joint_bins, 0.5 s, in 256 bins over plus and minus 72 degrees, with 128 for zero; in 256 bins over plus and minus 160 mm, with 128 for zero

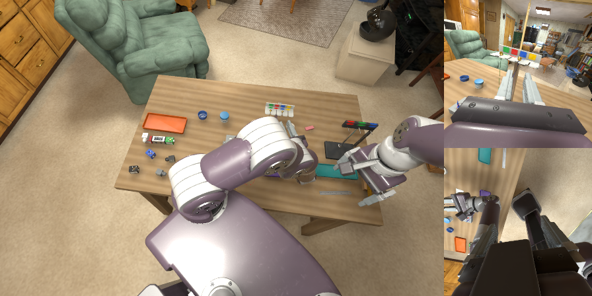R joints -23 8 11 116 0 44 47, 359 -62 459, 0 0 -100, -40 -91 0, 94. L joints -24 66 64 27 80 -86 158, 535 220 256, 56 83 0, 83 -56 1, 24. Torso joints 935. Camera -10 46 993, 34 34 -88, 70 -71 0

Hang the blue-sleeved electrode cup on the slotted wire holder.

128 128 128 128 128 128 128 255 119 127 130 129 136 125 129 65 128
